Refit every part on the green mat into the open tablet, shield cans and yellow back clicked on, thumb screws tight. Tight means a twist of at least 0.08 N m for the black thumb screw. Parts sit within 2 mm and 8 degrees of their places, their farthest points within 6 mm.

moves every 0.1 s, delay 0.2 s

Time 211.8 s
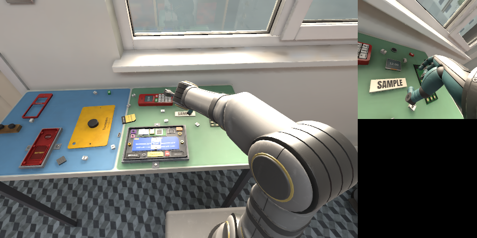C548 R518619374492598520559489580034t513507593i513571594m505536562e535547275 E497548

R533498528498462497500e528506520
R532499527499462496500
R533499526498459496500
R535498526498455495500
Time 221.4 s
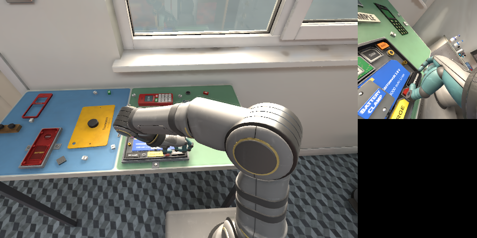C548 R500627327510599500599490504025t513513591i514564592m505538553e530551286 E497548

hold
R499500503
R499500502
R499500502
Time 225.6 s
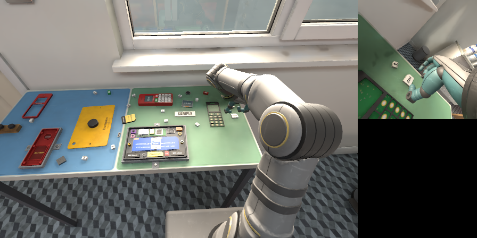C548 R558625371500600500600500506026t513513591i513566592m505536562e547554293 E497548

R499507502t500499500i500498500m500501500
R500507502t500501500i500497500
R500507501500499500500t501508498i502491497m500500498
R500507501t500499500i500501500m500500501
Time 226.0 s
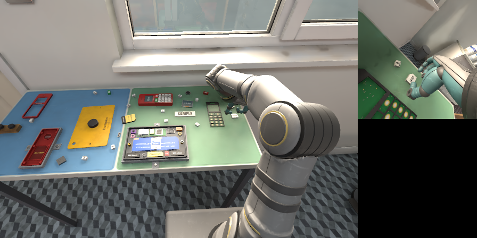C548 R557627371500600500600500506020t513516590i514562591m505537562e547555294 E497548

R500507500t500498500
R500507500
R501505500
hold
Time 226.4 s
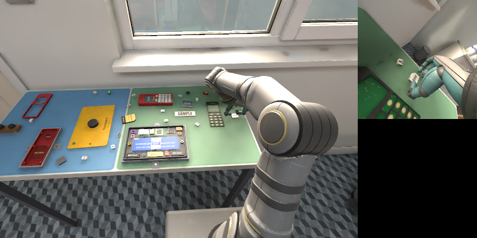C548 R557630371500600500600500507019t514517590i514561591m505537562e547555295 E497548

hold
hold
Rt500502500i500498500
Rt500505500i500495500
Rt501504500
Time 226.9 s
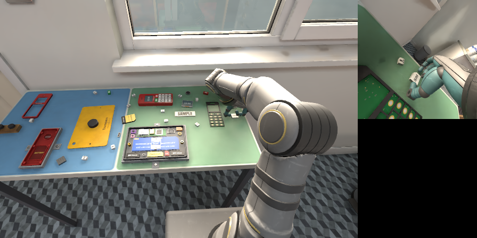C548 R557631371500600500600500507021t514516590i514562591m505537563e547556295 E497548

Rt501503500i501496500
Rt501502500i501496500
Rt500502500i500496500
Rt500502500i500496500
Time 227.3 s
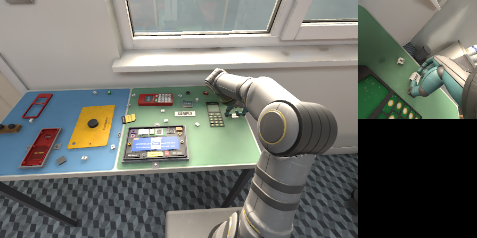C548 R557631371500600500600500507014t514521590i514557591m505537563e547556295 E497548

Rt499500500i500499500m500500499
Rt500502499i501497499m500500497
hold
Rt501504499i501495499m500500497
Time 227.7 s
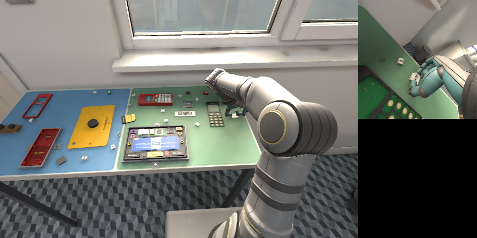C548 R557630371500600500600500507013t514521591i515555592m505537562e547556295 E497548

Rm500500497
Ri500495498
Rm500500497
hold
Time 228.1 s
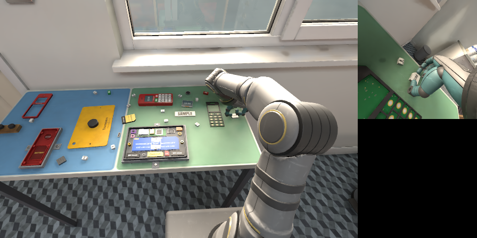C548 R557630371500600500600500507012t514521591i515555592m505537558e547556295 E497548

hold
R500497500t500504498m500501498
R498492500
R492485498
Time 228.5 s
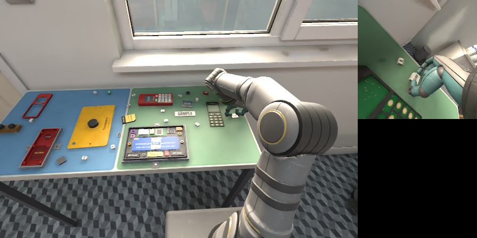C548 R557630371500600500600500507012t514521591i514555592m505537556e547556295 E497548

R483479495
R469478490500501500500
R455480486
R443485482
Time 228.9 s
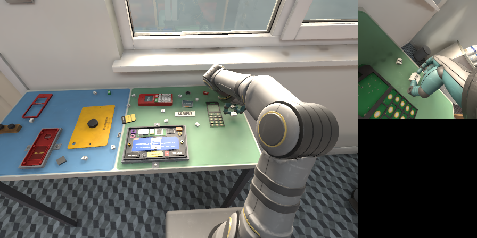C548 R554625370500600500600500507013t514522591i514556592m505538554e546555294 E497548

R437490480e486498497
R434494479e487501502
R434497479
R433499479
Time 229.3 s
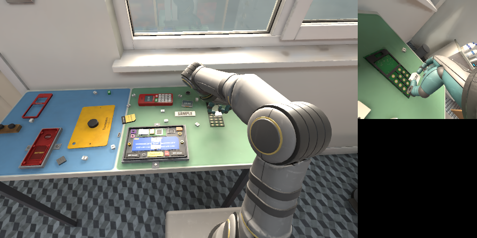C548 R535621364500600500600500506013t514522591i514556592m505538554e541553291 E497548

R434500479500501500500
R435501479
R439503480
R447506483
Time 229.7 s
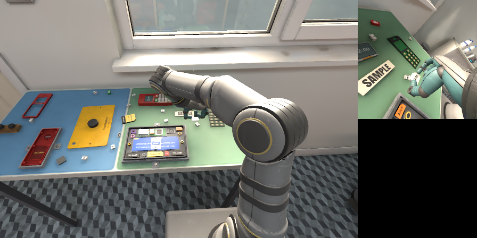C548 R515620358500600500600500506013t514522591i514556592m505538554e536554294 E497548

R458509487
R473511491
R485512495e495507510
Re499505507
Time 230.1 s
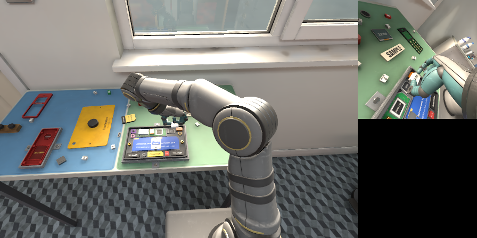C548 R495622352501600501600499506013t514522591i514556592m505538554e529558298 E497548

R499504500
hold
hold
hold
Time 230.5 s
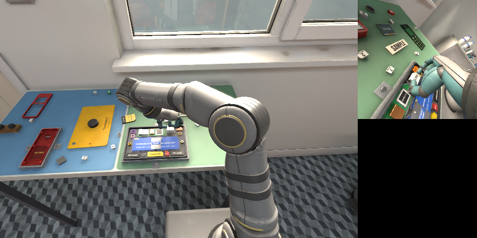C548 R493625351500600500600500505013t514522591i514556592m505538554e527560301 E497548

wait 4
R502502501499500501500
R502504501
R502506500
R501506500
R500505500
R500504500
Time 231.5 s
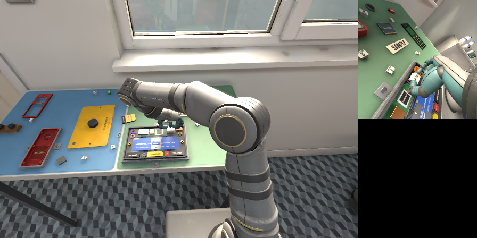C548 R493626351499600500600501505013t514522591i514556592m505538554e528560301 E497548

R501503500
R501502501
R502501502
R502500502
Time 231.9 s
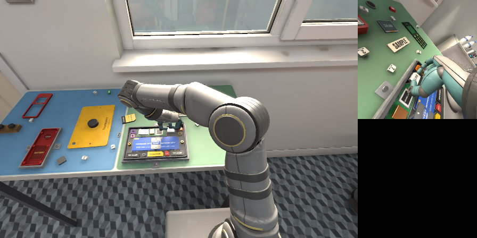C548 R493628351499600500600501506013t514522591i514556592m505538554e527560301 E497548

R503500502
R503500502
hold
hold
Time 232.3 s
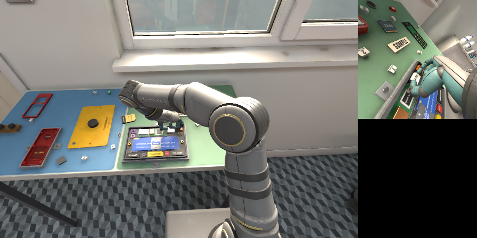C548 R493628352499600500600501506013t515522591i514555592m505538554e528560302 E497548

R501500501
hold
R501500500
hold
hold
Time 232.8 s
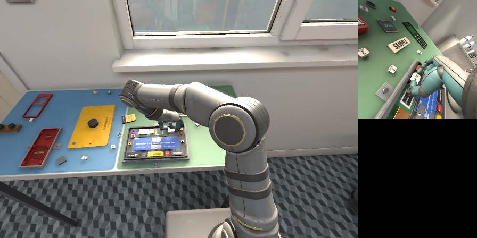C548 R493628352499600500600501505013t514521591i514555592m505538554e528560302 E497548

Rt500503499i501496499
R501499501t500501500i500499500
R501498501t500499500i500501500
R501497501t500498500i500502500
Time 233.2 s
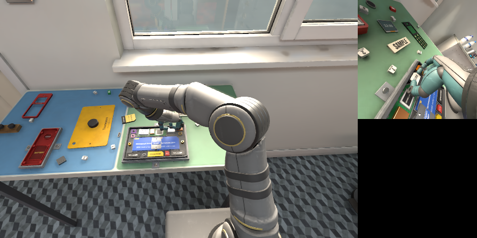C548 R493628352499600500600501505013t514521591i514555592m505538554e528560302 E497548

R501496500t500498500i500503500
R501495500t500498500
R501491500i499503500
R501488500
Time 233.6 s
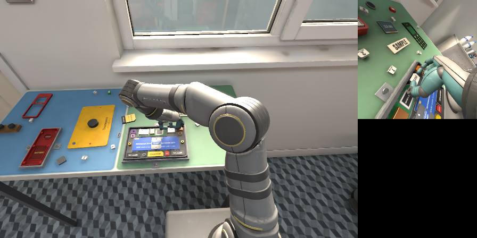C548 R493627352499600500600501505015t514520591i515556591m505538554e528560302 E497548

R500488500i499503500
R500491500m500499503
R500495500t500501500i500501500m500500505
Rm500500505
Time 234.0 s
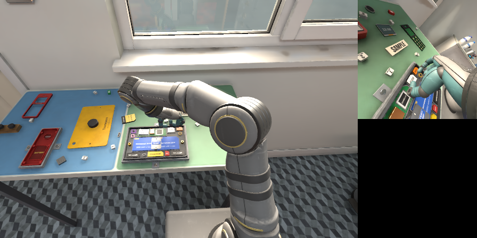C548 R493624352499600500600501505017t514519591i514559592m505538554e528559300 E497548

Ri500499500m500500505
Rt500500499
Rm500499502
hold
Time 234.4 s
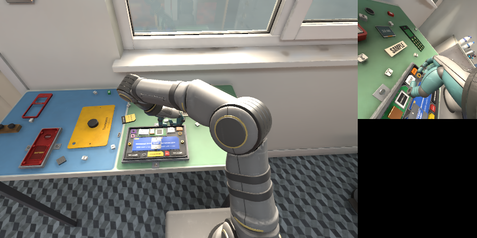C548 R493623352499600500600501505017t514519591i514560592m505537560e528559300 E497548

B499502500
B498508500
B496518500
B493528500
